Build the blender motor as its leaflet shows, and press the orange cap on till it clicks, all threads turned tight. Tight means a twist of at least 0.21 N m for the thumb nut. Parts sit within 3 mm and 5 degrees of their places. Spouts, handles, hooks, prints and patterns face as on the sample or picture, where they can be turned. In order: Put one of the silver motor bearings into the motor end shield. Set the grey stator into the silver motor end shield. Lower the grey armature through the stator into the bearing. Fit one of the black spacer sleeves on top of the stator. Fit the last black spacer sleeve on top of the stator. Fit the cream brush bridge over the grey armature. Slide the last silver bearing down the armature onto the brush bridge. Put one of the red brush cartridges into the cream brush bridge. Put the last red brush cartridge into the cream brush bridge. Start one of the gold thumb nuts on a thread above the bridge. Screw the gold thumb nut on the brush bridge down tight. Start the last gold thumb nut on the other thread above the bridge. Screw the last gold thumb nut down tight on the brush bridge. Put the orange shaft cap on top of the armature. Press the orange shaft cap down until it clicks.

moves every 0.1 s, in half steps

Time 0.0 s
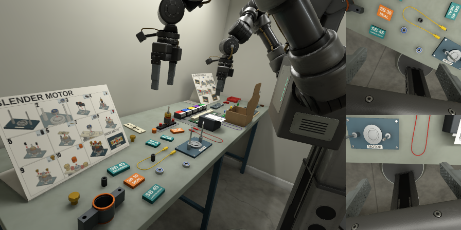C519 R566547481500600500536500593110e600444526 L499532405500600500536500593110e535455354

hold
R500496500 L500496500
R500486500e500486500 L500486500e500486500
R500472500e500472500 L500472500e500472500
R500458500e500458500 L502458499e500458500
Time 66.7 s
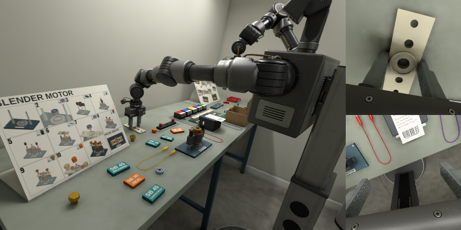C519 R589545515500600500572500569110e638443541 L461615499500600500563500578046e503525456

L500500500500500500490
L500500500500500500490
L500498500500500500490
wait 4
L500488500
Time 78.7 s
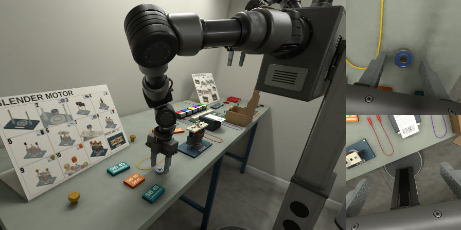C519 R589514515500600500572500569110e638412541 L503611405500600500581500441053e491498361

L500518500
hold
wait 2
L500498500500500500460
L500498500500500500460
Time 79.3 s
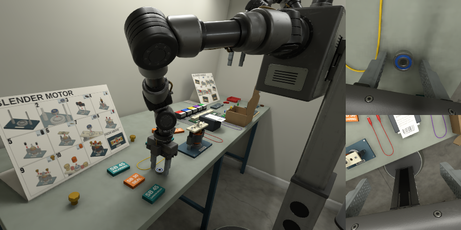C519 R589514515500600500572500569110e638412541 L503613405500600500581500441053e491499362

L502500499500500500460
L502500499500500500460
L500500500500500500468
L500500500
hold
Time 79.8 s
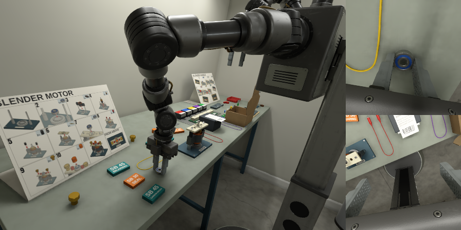C519 R589514515500600500572500569110e638412541 L503613405500600500581500441029e491499362

hold
L500488500
L501472504
L510446515
L523428532e492470512
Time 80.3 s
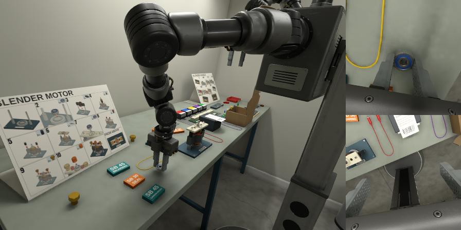C519 R589514515500600500572500569110e638412541 L504608406500600500581500441029e491497361

L536420553e482472537
L546420568
L554428578
L556432583
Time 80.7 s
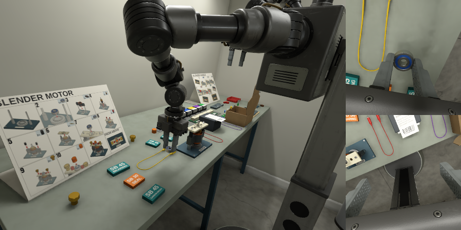C519 R589514515500600500572500569110e638411541 L511595415500600501581500441029e487492370

L558438583
L559440584e478468642
L559442586e485460650
L559444586e497456652
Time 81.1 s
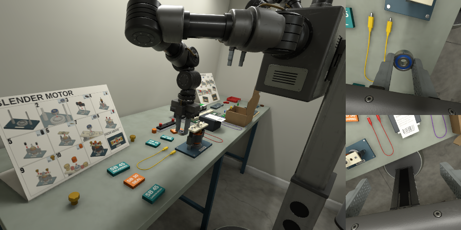C519 R589514515500600500572500569110e639412541 L523581433500600500581500441029e483487396

L563446589e511456650
L565448590e527436657
L563456589e537438644
L559466586e542450625
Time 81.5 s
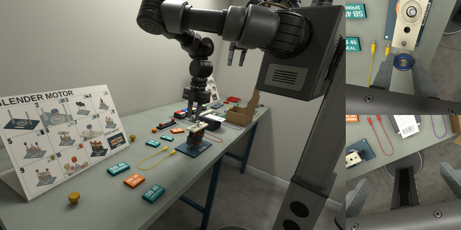C519 R589514515500600500572500569110e638411541 L533572449500600500581500441029e487476426

L552488574
L541510557
L523528532
L507530512
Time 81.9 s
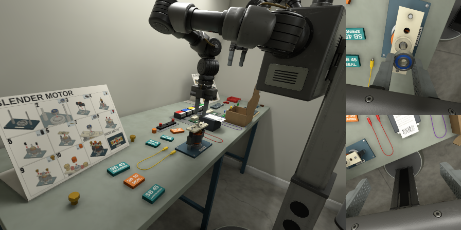C519 R589514515500600500572500569110e638411541 L543571462500600500581500441029e493475442

L500520500
L499508498500500500500
hold
hold
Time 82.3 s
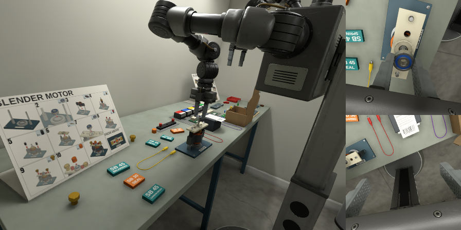C519 R589514515500600500572500569110e638411541 L543574463500600500581500441029e493478442

hold
hold
L497506499
L497512499
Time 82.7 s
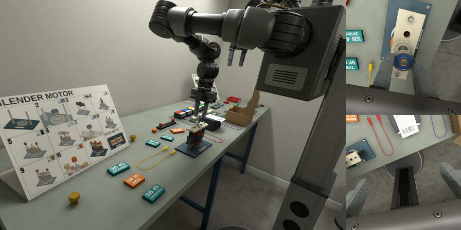C519 R589514515500600500572500569110e638411541 L543575463500600500581500441029e493478442

L499514498
L500512500
L501510502
L501510502
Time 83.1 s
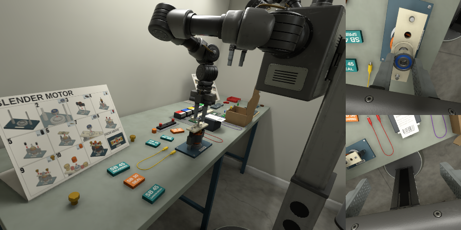C519 R589514515500600500572500569110e638411541 L543577463500600500581500441029e493481442

hold
hold
hold
L500510500
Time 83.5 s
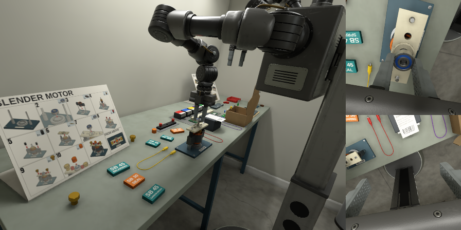C519 R589514515500600500572500569110e638411541 L543578463500600500581500441029e493481442

L499520498
L499530498
L500534500
L500532500
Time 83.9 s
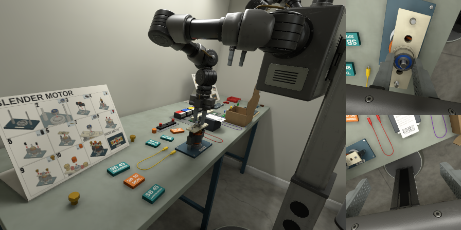C519 R589514515500600500572500569110e638411541 L543583463500600500581500441029e493485442

L500530500
L500520500
hold
L499508498
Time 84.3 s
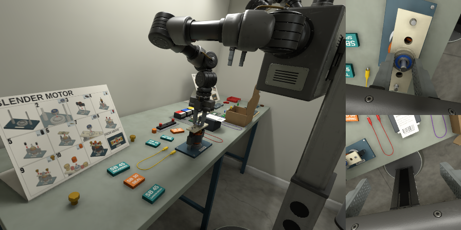C519 R589514515500600500572500569110e638411541 L543584463500600500581500441029e493488442

L499502498
hold
hold
hold
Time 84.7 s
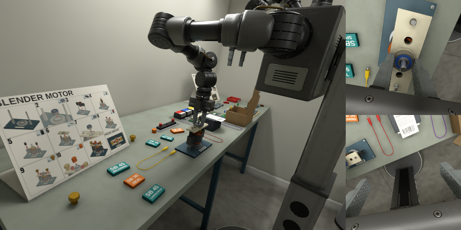C519 R589514515500600500572500569110e638411541 L543584463500600500581500441029e493488442

L500502500500500500516
hold
hold
hold
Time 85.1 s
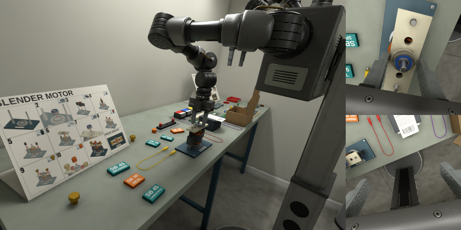C519 R589514515500600500572500569110e638411541 L543585463500600500581500441045e493488442

hold
hold
L500486500
L498470501
L489448511
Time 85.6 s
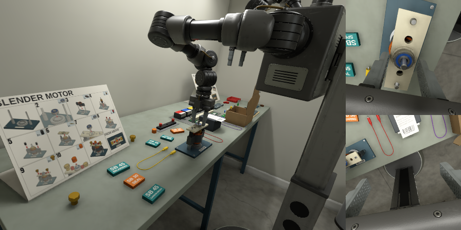C519 R589514515500600500572500569110e638411541 L543582463500600500581500441045e493486442

L476438522e495436487
L455444545e492440480
L437466563e492458480
L423492577
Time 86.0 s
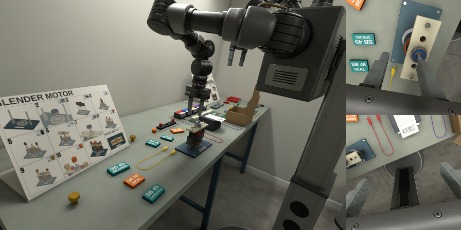C519 R589514515500600500572500569110e638411541 L536572470500600500581500441045e492475439

L414512583
L414528583
L416534582
L420540581e515526533
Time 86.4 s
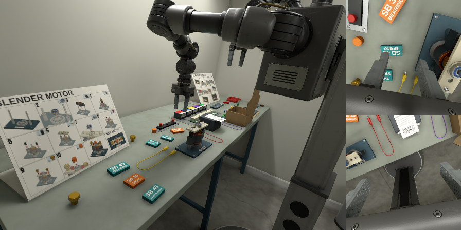C519 R589514515500600500572500569110e638411541 L519576486501600499581499441045e492478440

L423544577e520528541
Re500502500 L423552577e528534549
L425560572e532546554
L436572561e536558553
